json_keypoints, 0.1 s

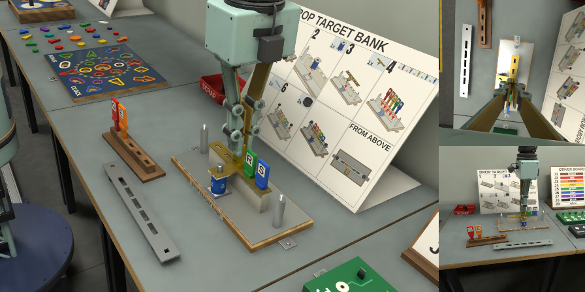R 454 -703 112, 0 0 -100, 100 2 0, 4. Base. Camera 81 -1218 506, 45 71 -54, 86 -51 6
{"arm": {"points": [454.4, -703.6, 232.2, 442.2, -703.2, 112.2, 466.6, -702.8, 112.2]}, "base": [0.0, 0.0, 0.000]}

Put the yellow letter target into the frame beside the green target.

{"arm": {"points": [455.2, -702.9, 231.1, 433.2, -703.4, 111.3, 475.6, -702.7, 111.0]}, "base": [0.0, 0.1, 0.000]}
